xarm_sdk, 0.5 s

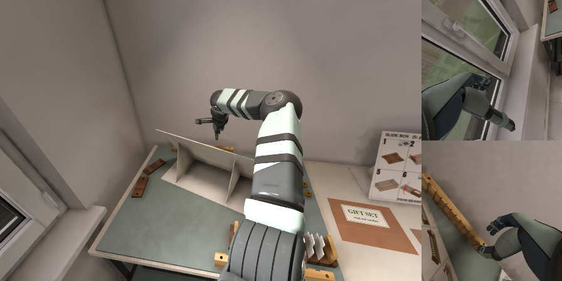R 404 -687 199, 0 1 -100, 41 -91 -1, 34, tips 13 16 104, 20 63 105, 5 62 105, -9 34 55. L 390 341 351, -1 0 -100, -97 25 1, 81, tips 13 10 103, 18 -89 104, 3 -89 105, -11 -90 102. Base. Head -61 38. Camera 95 -78 693, 39 -69 -61, -87 -49 0
right.set_servo_cartesian([403.6, -686.6, 199.1, -179.5, -0.1, 24.2])
right.set_gripper_position(360)
right.move_thumb(12.8, 15.9, 104.3)
right.move_index(19.7, 62.8, 105.1)
right.move_middle(5.1, 62.4, 105.3)
right.move_ring(-8.6, 33.7, 55.2)
left.set_servo_cartesian([390.1, 340.7, 351.4, 179.5, 0.2, -104.2])
left.set_gripper_position(850)
left.move_thumb(12.6, 10.3, 103.3)
left.move_index(17.8, -89.0, 104.3)
left.move_middle(3.4, -89.5, 105.3)
left.move_ring(-10.6, -90.1, 102.1)
base.move(0.0, 0.0, 0.0)
head.move(-60.6, 37.7)

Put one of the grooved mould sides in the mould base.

right.set_servo_cartesian([370.2, -759.8, 120.2, -179.8, -0.1, 21.4])
right.set_gripper_position(364)
right.move_thumb(12.8, 15.3, 104.7)
right.move_index(19.7, 63.1, 105.4)
right.move_ring(-8.7, 33.8, 55.1)
left.set_servo_cartesian([390.2, 341.1, 351.2, 179.5, 0.1, -104.2])
